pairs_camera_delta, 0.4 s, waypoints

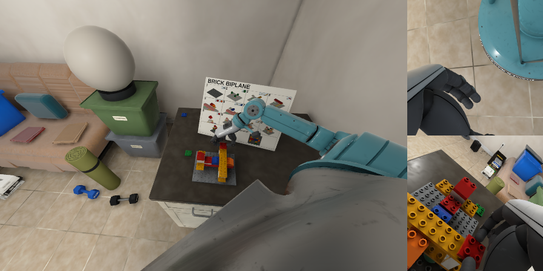R 89 49 624, 5 71 70, -99 -3 10, 16, tips 17 25 107, 18 67 108, 6 45 63. L -170 865 491, 34 93 15, 44 -2 -90, 52, tips 15 -13 124, 21 -80 125, 4 -80 125. Base. Head -34 49. Camera 1493, 0 -66 -75

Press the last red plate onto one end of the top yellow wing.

R: position x=+0 y=+6 z=+6 rotation rx=-0.5 ry=+0.3 rz=-0.3 grip=-15 thumb thumb_x=+0 thumb_y=+10 thumb_z=-4 index index_x=+2 index_y=-10 index_z=-4 middle middle_x=+0 middle_y=+0 middle_z=+0 | L: position x=+0 y=+0 z=+0 thumb thumb_x=-1 thumb_y=+0 thumb_z=+0 index index_x=+0 index_y=+0 index_z=+0 middle middle_x=+0 middle_y=+0 middle_z=+0 | base forward=+0 left=+0 turn_left=+0.0
